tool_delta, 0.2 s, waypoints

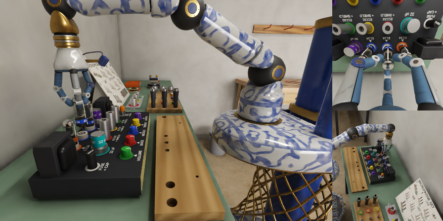R -258 137 478, 2 100 1, -48 2 -88, 25, tips 0 -19 147, 18 11 147, -19 11 146. Base. Camera 318, 0 32 95, 100 -1 0

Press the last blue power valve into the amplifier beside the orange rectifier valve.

R490500510500499498485t500504498i496496498m505499498 B500500500
